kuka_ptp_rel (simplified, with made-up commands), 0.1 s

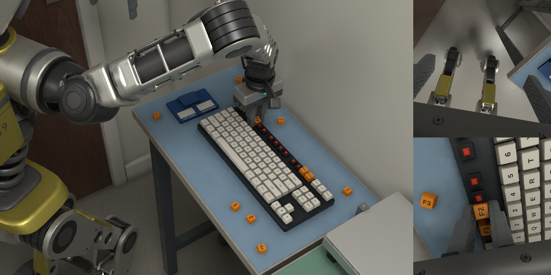R joints -38 134 -3 102 -54 42 128, 390 -416 28, 0 0 -100, -88 47 0, 18. L joints 102 13 -82 92 102 -100 80, 401 -2 207, 0 0 -100, 0 -100 0, 110. Torso joints 389. Base. Camera -493 -780 1025, 58 33 -75, 50 -87 0

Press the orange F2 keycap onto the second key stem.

R: PTP_REL {A1 -0.35, A2 0.09, A3 0.19, A4 -0.10, A5 0.02, A6 -0.13, A7 0.09}
R: GRIP(17.5)
L: PTP_REL {A1 -0.02, A2 -0.03, A3 -0.02, A4 -0.10, A5 -0.01, A6 0.00, A7 -0.08}
